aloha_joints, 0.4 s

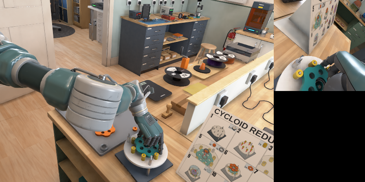R joints 96 77 -121 108 -130 85 -55, 436 -459 94, 0 0 -100, 10 -99 0, 61, tips 15 -5 125, 14 97 126, 6 45 63, -10 43 56, -22 42 51. Torso joints 774. Base. Camera -46 -775 659, 65 56 -51, 70 -70 12
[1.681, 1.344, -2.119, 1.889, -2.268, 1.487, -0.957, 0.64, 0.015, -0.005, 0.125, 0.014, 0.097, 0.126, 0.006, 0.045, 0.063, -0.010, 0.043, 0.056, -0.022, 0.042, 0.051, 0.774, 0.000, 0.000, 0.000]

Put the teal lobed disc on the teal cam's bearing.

[1.684, 1.353, -2.115, 1.894, -2.265, 1.494, -0.968, 0.48, 0.016, 0.027, 0.126, 0.016, 0.070, 0.128, 0.006, 0.045, 0.063, -0.011, 0.043, 0.056, -0.022, 0.042, 0.051, 0.773, 0.000, 0.000, 0.000]
